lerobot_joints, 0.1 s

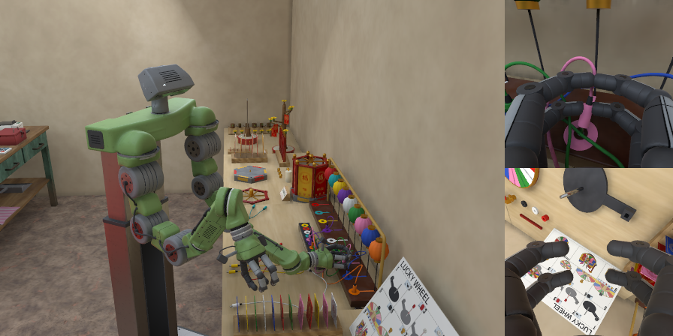R joints 17 9 62 71 122 145 -36, 599 -356 295, 50 -15 -85, -65 59 -48, 37, tips 19 -27 130, 18 26 131, -18 27 130, -18 -26 130. L joints -11 6 28 43 67 64 -5, 685 286 72, 72 69 -5, 69 -73 -2, 0, tips 17 10 132, 18 -1 132, -18 -12 131, -18 10 130. Torso joints 649. Base. Camera 1005 -1302 1019, -40 85 -34, 91 42 0
{"right_j1.pos": 17.0, "right_j2.pos": 9.0, "right_j3.pos": 62.5, "right_j4.pos": 71.3, "right_j5.pos": 122.2, "right_j6.pos": 145.1, "right_j7.pos": -36.1, "right_grip.pos": 30, "right_thumb_x.pos": 18.9, "right_thumb_y.pos": -27.1, "right_thumb_z.pos": 130.4, "right_index_x.pos": 18.4, "right_index_y.pos": 26.3, "right_index_z.pos": 130.6, "right_middle_x.pos": -18.4, "right_middle_y.pos": 26.5, "right_middle_z.pos": 130.4, "right_ring_x.pos": -18.4, "right_ring_y.pos": -26.3, "right_ring_z.pos": 130.4, "left_j1.pos": -11.2, "left_j2.pos": 5.8, "left_j3.pos": 28.4, "left_j4.pos": 43.0, "left_j5.pos": 67.0, "left_j6.pos": 64.4, "left_j7.pos": -4.9, "left_grip.pos": 0, "left_thumb_x.pos": 17.4, "left_thumb_y.pos": 10.2, "left_thumb_z.pos": 131.8, "left_index_x.pos": 18.4, "left_index_y.pos": -1.2, "left_index_z.pos": 131.7, "left_middle_x.pos": -18.4, "left_middle_y.pos": -11.7, "left_middle_z.pos": 131.1, "left_ring_x.pos": -18.4, "left_ring_y.pos": 10.0, "left_ring_z.pos": 130.5, "t1.pos": 648.7, "forward.pos": 0.0, "left.pos": 0.0, "turn_left.pos": 0.0}

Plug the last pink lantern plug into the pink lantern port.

{"right_j1.pos": 17.1, "right_j2.pos": 9.0, "right_j3.pos": 62.5, "right_j4.pos": 71.3, "right_j5.pos": 122.2, "right_j6.pos": 145.1, "right_j7.pos": -36.1, "right_grip.pos": 30, "right_thumb_x.pos": 18.9, "right_thumb_y.pos": -27.4, "right_thumb_z.pos": 130.0, "right_index_x.pos": 18.4, "right_index_y.pos": 26.2, "right_index_z.pos": 130.7, "right_middle_x.pos": -18.4, "right_middle_y.pos": 27.2, "right_middle_z.pos": 130.4, "right_ring_x.pos": -18.4, "right_ring_y.pos": -26.7, "right_ring_z.pos": 130.4, "left_j1.pos": -11.5, "left_j2.pos": 3.6, "left_j3.pos": 29.7, "left_j4.pos": 44.9, "left_j5.pos": 67.0, "left_j6.pos": 64.9, "left_j7.pos": -5.4, "left_grip.pos": 0, "left_thumb_x.pos": 18.2, "left_thumb_y.pos": -14.1, "left_thumb_z.pos": 110.3, "left_index_x.pos": 18.4, "left_index_y.pos": 31.5, "left_index_z.pos": 95.0, "left_middle_x.pos": -18.4, "left_middle_y.pos": 25.6, "left_middle_z.pos": 98.1, "left_ring_x.pos": -18.4, "left_ring_y.pos": -24.7, "left_ring_z.pos": 98.3, "t1.pos": 648.7, "forward.pos": 0.0, "left.pos": 0.0, "turn_left.pos": 0.0}
